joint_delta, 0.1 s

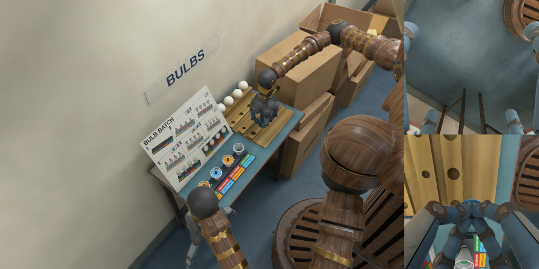R joints 41 75 -102 119 71 -87 -56, 541 -91 104, 0 0 -100, -72 69 0, 6, tips 0 -13 178, 13 0 179, 0 13 178, -12 0 179. L joints -66 -66 102 139 82 -116 111, 318 538 261, 0 0 -100, 0 -100 0, 195, tips 0 110 179, 110 0 179, 0 -110 179, -110 0 179. Torso joints 356. Base. Camera 52 723 1219, 48 -40 -78, -74 -66 -11

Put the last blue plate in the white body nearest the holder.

R431499521469508494534494t500511493i481500489m500483490r519500489 L501500500500500500500500 B500500500
